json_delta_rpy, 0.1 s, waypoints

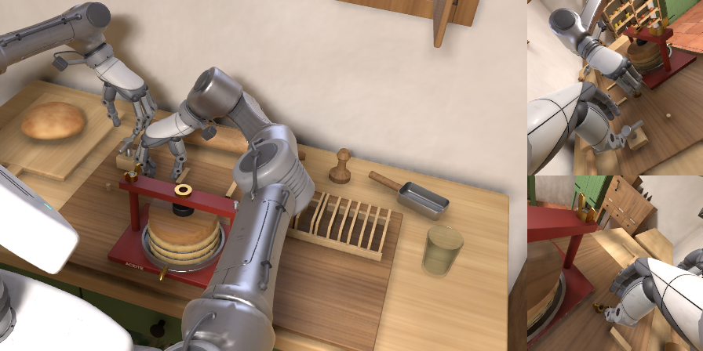R 693 114 79, -1 0 -100, -31 95 0, 31, tips 15 27 134, 25 75 135, 7 74 135, -11 75 131. L 765 234 127, 0 0 -100, -1 100 0, 36, tips 14 -24 134, 25 -77 135, 7 -77 135, -12 -78 131. Base. Camera -257 -379 929, 75 21 -62, 33 -94 7

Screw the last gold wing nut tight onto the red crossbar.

{"right": {"position": {"x": -0.2, "y": -0.2, "z": -35.0}, "rotation": {"roll": 0.0, "pitch": 0.0, "yaw": 0.2}, "thumb": {"thumb_x": 0.0, "thumb_y": -0.3, "thumb_z": -0.6}, "index": {"index_x": 0.0, "index_y": -0.3, "index_z": -0.6}, "middle": {"middle_x": -0.5, "middle_y": 0.0, "middle_z": -0.2}, "ring": {"ring_x": -0.2, "ring_y": 0.0, "ring_z": -0.2}}, "left": {"position": {"x": 0.4, "y": 0.0, "z": -0.8}, "rotation": {"roll": 0.0, "pitch": 0.0, "yaw": -0.4}, "thumb": {"thumb_x": 0.2, "thumb_y": 0.0, "thumb_z": -0.3}, "index": {"index_x": 0.2, "index_y": -0.2, "index_z": -0.1}, "middle": {"middle_x": 0.0, "middle_y": -0.3, "middle_z": 0.0}, "ring": {"ring_x": 0.0, "ring_y": -0.2, "ring_z": 0.0}}, "base": {"forward": 0.1, "left": 0.1, "turn_left": 0.0}}
